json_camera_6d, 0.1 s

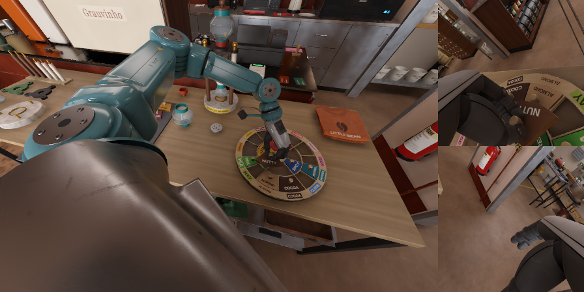R 490 413 80, 0 62 78, 95 -25 20, 96, tips 15 -12 123, 21 106 124, 4 106 125. L 187 30 529, -1 62 78, -59 -63 50, 7, tips 15 -35 124, 23 -58 125, 6 -57 125. Base. Head 52 52. Camera 522, 0 -62 -78
{"right": {"position": [0.490, 0.413, 0.080], "rotation": [-0.314, -0.742, 0.592, 0.949, -0.245, 0.197], "gripper": 0.096, "thumb": [0.015, -0.012, 0.123], "index": [0.021, 0.106, 0.124], "middle": [0.004, 0.106, 0.125]}, "left": {"position": [0.187, 0.030, 0.529], "rotation": [-0.805, 0.458, -0.378, -0.593, -0.633, 0.498], "gripper": 0.007, "thumb": [0.015, -0.035, 0.124], "index": [0.023, -0.058, 0.125], "middle": [0.006, -0.057, 0.125]}, "base": [0.000, 0.000, 0.000], "head": [0.902, 0.900]}

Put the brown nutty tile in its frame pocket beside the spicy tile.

{"right": {"position": [0.490, 0.413, 0.080], "rotation": [-0.315, -0.743, 0.591, 0.949, -0.245, 0.197], "gripper": 0.096, "thumb": [0.015, -0.012, 0.123], "index": [0.021, 0.106, 0.124], "middle": [0.004, 0.106, 0.125]}, "left": {"position": [0.229, 0.048, 0.538], "rotation": [-0.804, 0.465, -0.372, -0.595, -0.631, 0.497], "gripper": 0.000, "thumb": [0.016, -0.041, 0.123], "index": [0.023, -0.054, 0.124], "middle": [0.006, -0.055, 0.124]}, "base": [0.000, 0.000, 0.000], "head": [0.902, 0.901]}
